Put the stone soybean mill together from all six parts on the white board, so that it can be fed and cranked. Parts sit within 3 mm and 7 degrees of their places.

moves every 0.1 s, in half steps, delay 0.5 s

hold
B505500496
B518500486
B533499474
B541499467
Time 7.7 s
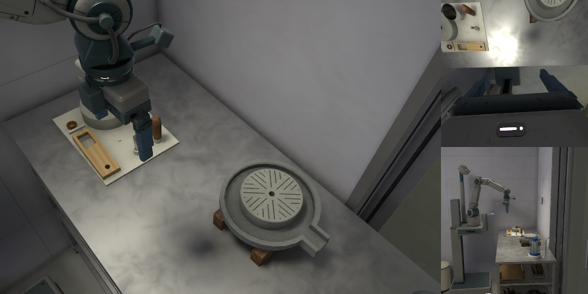C550 R466617354501600500570500428110e390530318

R504502501 B537499471
B522500484
hold
R494498498
hold
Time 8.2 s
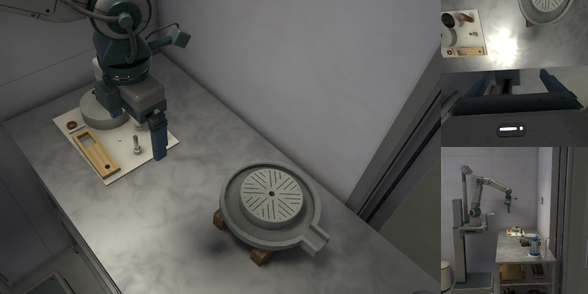C550 R477618355501600500565500424110e399530324

hold
R502500501
hold
hold
hold
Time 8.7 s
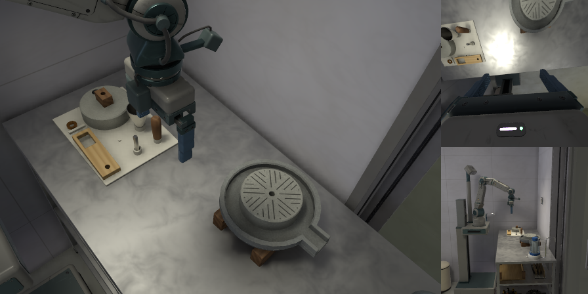C550 R482617355501600500563500422110e404530326

R495506509500500500460
R490516520500500500460
R482530539500500500460
R476544557500500500465
R467556571
R464562578
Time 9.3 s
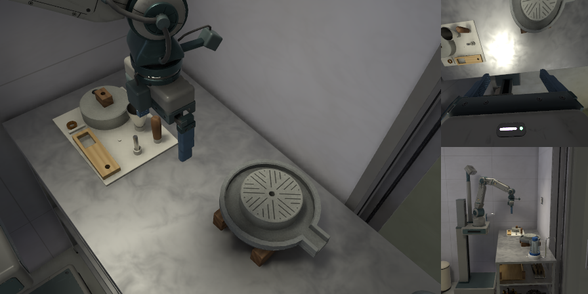C550 R482618355501600500563500423110e404530326

R464562581
R463562580
R464562581
R462564582
R464566581
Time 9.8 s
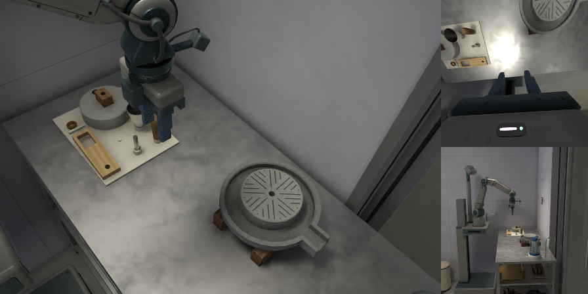C550 R476628368501600500563500422042e408531330

R464566578
R465568577500500500500
R468568574
R472568565
R478564551500498500500
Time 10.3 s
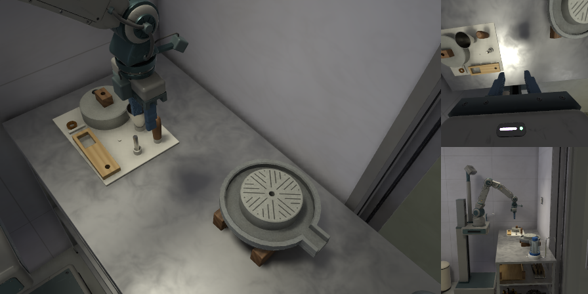C550 R467645390501600500563500422042e417536339

R484556533
R492548517
R496534505e519518512
R500520500
R500508500
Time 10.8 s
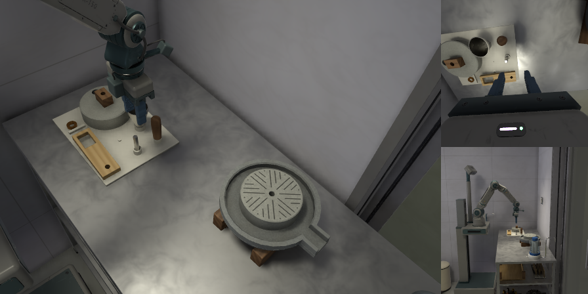C550 R459662408500600500563500422042e426545354

R500504500
hold
hold
hold
R498512499
